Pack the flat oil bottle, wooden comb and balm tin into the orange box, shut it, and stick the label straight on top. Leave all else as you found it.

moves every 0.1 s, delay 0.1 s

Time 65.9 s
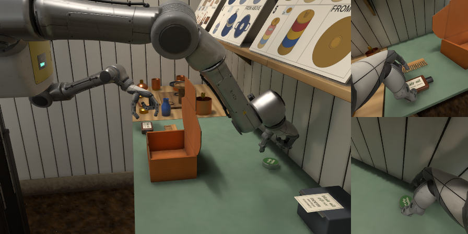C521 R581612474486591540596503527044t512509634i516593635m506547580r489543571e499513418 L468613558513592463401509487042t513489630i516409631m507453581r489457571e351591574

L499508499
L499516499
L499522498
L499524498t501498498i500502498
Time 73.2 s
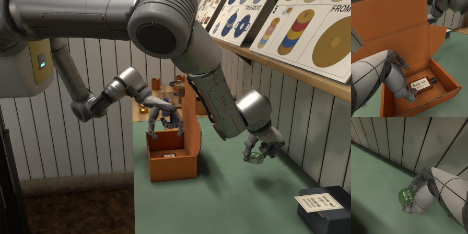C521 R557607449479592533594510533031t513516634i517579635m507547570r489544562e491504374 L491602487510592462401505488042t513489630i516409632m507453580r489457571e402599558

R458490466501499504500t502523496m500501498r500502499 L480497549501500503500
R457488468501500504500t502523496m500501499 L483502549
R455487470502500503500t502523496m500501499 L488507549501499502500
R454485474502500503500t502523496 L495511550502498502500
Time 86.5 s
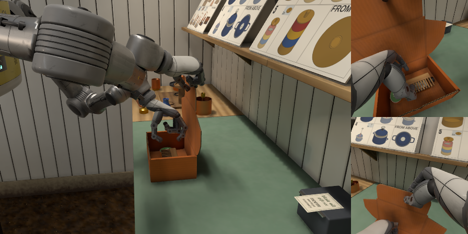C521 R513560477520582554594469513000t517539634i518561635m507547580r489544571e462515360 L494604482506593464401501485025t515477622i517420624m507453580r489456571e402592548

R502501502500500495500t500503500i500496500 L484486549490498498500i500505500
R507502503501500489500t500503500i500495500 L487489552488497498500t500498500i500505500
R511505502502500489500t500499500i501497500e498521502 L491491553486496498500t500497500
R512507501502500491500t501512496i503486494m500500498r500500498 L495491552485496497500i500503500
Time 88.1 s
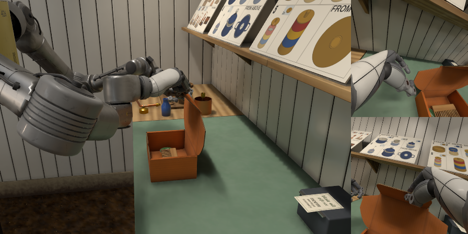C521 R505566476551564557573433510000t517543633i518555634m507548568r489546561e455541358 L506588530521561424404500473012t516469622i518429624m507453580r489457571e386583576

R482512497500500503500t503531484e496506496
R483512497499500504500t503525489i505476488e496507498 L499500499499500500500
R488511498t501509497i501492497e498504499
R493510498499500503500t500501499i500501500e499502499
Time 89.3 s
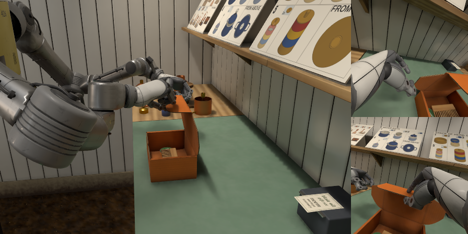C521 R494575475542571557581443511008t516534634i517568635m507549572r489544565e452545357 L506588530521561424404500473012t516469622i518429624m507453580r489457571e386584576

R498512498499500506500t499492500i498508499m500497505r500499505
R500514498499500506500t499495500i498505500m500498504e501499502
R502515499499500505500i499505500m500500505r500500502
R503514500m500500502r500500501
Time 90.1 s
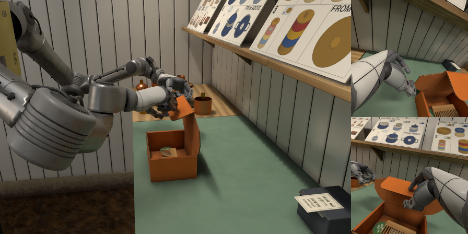C521 R492577474537574556585449512019t515527634i516578635m506547579r489543571e452543356 L506588530521561424404500473012t516469622i518429624m507453580r489457571e386583576

R492468487i500495500e502477488
R495462479t500501500i500501500e498471479 L499499499
R500465469500500501500t499500500i501500500e491468469
R506474461501500502500t501509498i502491498m500501499r500500499e482470462
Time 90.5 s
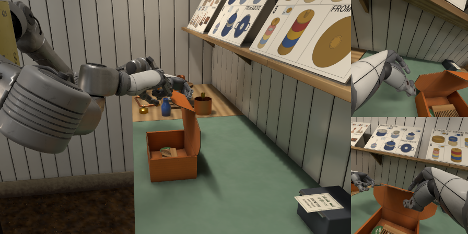C521 R490563466536575556586450512018t515528634i516577635m507547580r489543571e451532347 L506588530521561423404500473012t516469622i518429624m507453580r489457571e386583576

R513491456503500506500t500501500i500499500m500501500r500500501e474475458
R520504454505501509500t500501501i499499501r500500501e469482459
R525515456507501512500i499499501m500500501e469490465
R528520460509501513500t500504499i500495499r500500499e473498474
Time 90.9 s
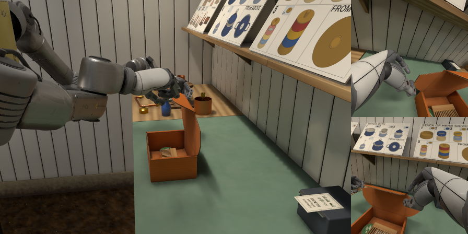C521 R497563447527575561591460508014t515530634i516573636m507547580r489543572e439523330 L506588530521561424404500473012t516469622i518429624m507453580r489457571e386583576

R529525465510501514500t502519494i503481494m500500497r500500497e480504483
R528528471510501515500t500499500i500499500m500499500r501500500
R527530477510501516500i499505502m500500501r500500501
R526530482509501515500i498509503
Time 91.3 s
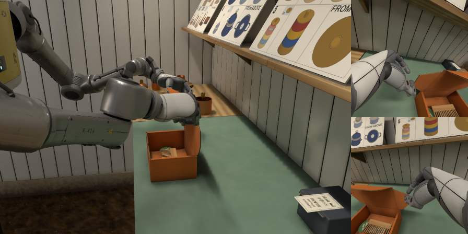C521 R509575434511569572598481502007t516534633i517567635m507547580r490543571e432527326 L506588530521561424404500473012t516469622i518429624m507453580r489457571e386583576

R523527489508501513500
R518524497507501512500
R511516504505501508500
R504508509502501504500
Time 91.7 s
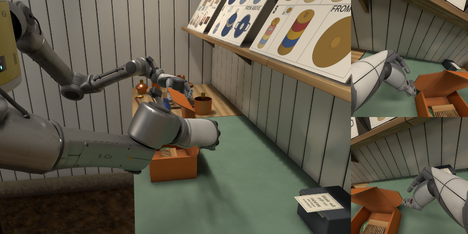C521 R517585432501561579600498501012t515530634i516570636m507547580r489544571e435532329 L506588529521561424404500473012t516469622i518429624m507453580r489457571e386583576

R500503506
R499500503500501500500
hold
hold
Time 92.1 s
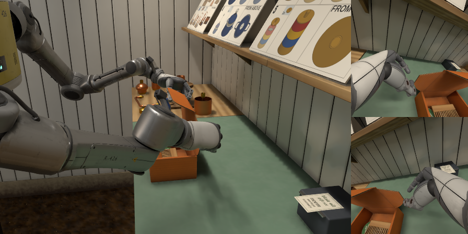C521 R518586434501561579600500499012t515530634i516570636m507547580r489544571e436533331 L506588529521561424404500473012t516469622i518429624m507453580r489457571e386583576

R498501506 L500501493
R498503513 L501504486
R498504518500499500500 L501505481
R498504519t500502500i500498500 L501505480t501498500i500502500
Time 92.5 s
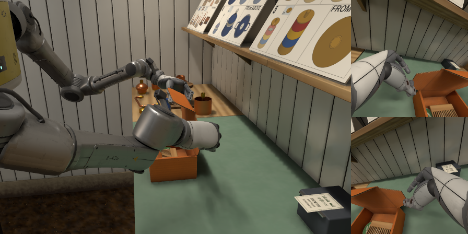C521 R517588439500561579600500500012t515530634i516570636m507547580r489544571e438535333 L506589525521561424404500473012t516469622i518429624m507453580r489457571e387586573

R498504516t501506500i500495500 L501504483t501495500i500505500
R497502512i500495500 L500503487t501495500i500505500
R498500506t501505500i501494500 Lt501495500i500505500
Rt501504500i501494500 L499499498t501495500i501505500
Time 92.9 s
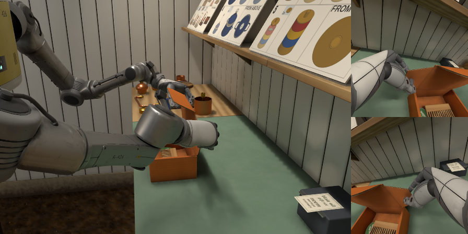C521 R517589444500561579600500500004t516536634i517565636m507547580r489544571e440538336 L507591519521561424404500473004t517464622i518434624m507453580r489457571e388588569

Rt501504500i501494500 Lt501495500i501505500
Rt501504500i501494500 Lt501495500i501505500
Rt501504500i501494499 Lt501495500i500505500
R498499501500501500500t500504500 L498499499501499500500t501495500i500505500
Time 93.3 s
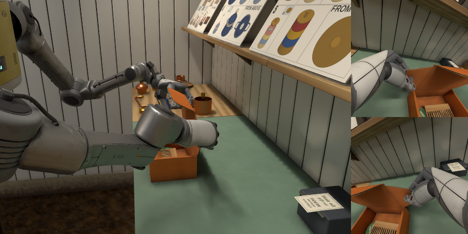C521 R517589444500561579600500500000t517541634i518558636m507547580r489544571e440538336 L507591519521561424404500473000t518458623i519440624m507453580r489457571e388588569

R493499501498506500500t500501499i500498499e502497501 L494500498502494501500t500498499i500502499
R488499501496512500500t501506498i501493498m500500499r500500499 L489500496504488501500t500495497i501505496m500500498r500500498
R485498502495515500500t501511496i502487496m500500496r500500497 L487499494505485502500t501492496i502509494m500500496r500500497
R484498503495516501500t501514495i502485494 L487499494504484502500t501491496r500500497
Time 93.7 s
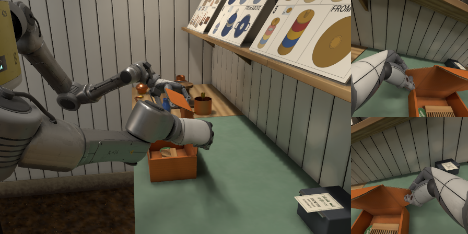C521 R514589444511565576599500485000t517542634i518557636m507547579r489544570e440537336 L504591518531565431409500459000t519456622i519441623m507453578r489457569e384593561

R484499505495515501500t501513495m500500497r500500497 L489499493504484502500t501492497m500500497r500500497
R485500506495515501500t501513495i502485494m500500497r500500497 L489500491504484503500t500492497m500500497r500500497
R486499508495515502500t501513495i503485494m500500497r500500497 L490499489504485503500t500492498m500500497r500500497
R486499511496515502500t501512496m500500497r500500497e515508522 L491500487504485503500t500493498m500500497r500499497
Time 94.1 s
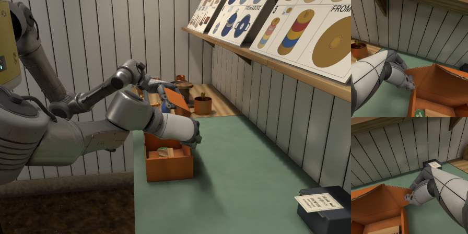C521 R509589445526570566593500463000t517544633i518557636m507547574r489544566e442540340 L500591517543570444421500439000t519455621i520441623m507453574r489457566e382600547

R486499513496516502500t501511496m500500497r500501497e516512526 L492500486504485503500t500493498m500500497r500499497e506508466
R487499513495516503500t500511497m500500497r500501497e513521530 L493500486504484504500t500494498m500500497r500499497e509504476
R489499514495515503500t501511496m500500497r500501497e509527533 L495500486503484504500t500493497m500500497r500499497e513500485
R490500514495515503500t500509497i501488496e510525535 L496501486503485504500t500495498i501507497r500499499e516498490
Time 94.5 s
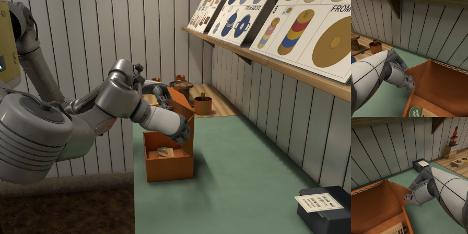C521 R505589448538575554582500442000t517543634i519557636m507547570r489545562e447547350 L497591512552575459438500422000t519455622i519441623m507453570r489455562e384602536

R490500513496514503500t500503499i500496499m500500501r500500501e511519535 L496501487503486504500t500498499i500502499m500500501r500500501e518497493
R492500513496513503500t500500499i501500500m500500502e511514534 L497501487503487504500t500501500i501500500m500500502r500501502e520495494
R493501513497510502500t500499500i501500500e509510531 L498501487502491504500i500499500e518495495
R494500514498506502500i500500499 L499501486501495503500t500501500e514496495
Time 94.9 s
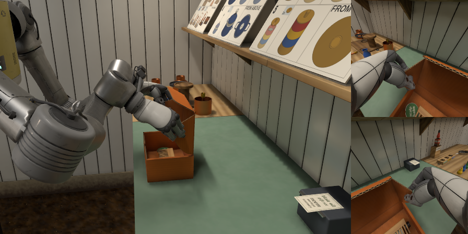C521 R502589452544579543570500428000t517542633i519561637m507547571r489545563e451554363 L496592508554579472453501412000t519457622i519438623m507453571r489456563e391600534

R494500513500501500500t500499500 L498499486500500500500t500501500e507498498
R494499512501495499500t500497500i500501499 L498499487499505499500t500503500i500499500e500500502
R494500510502489498500t499492500i500506499m500500502r500499503 L498500488498511498500t499508500i500495499m500500503r500500502e494500510
R495500509504485497500t498487500i499509498m500498504r500499505 L498500488497516496500t498513500i499492499m500500506r500501505e489500518
